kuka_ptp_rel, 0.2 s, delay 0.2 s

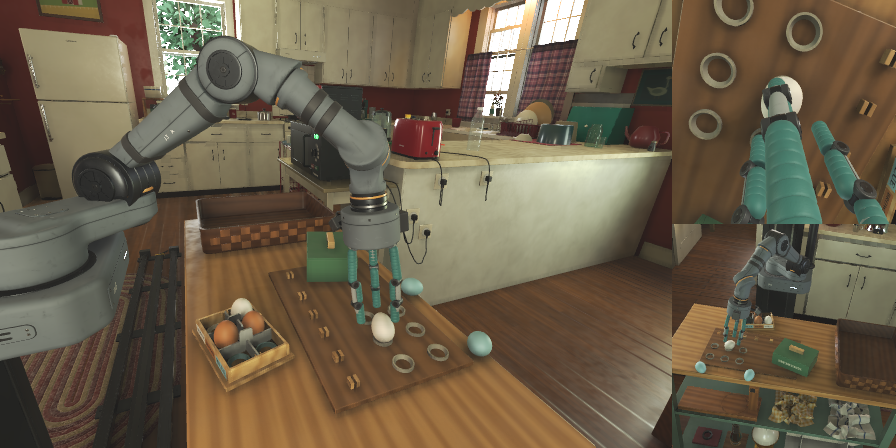R joints -44 73 44 82 -20 53 -11, 580 -140 68, 9 -13 -99, -49 -87 7, 55. Torso joints 654. Base. Camera 277 -580 434, 40 85 -35, 91 -42 4

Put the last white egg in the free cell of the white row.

PTP_REL {A1 -2.51, A2 -2.73, A3 2.20, A4 -1.54, A5 -11.66, A6 3.72, A7 7.86}
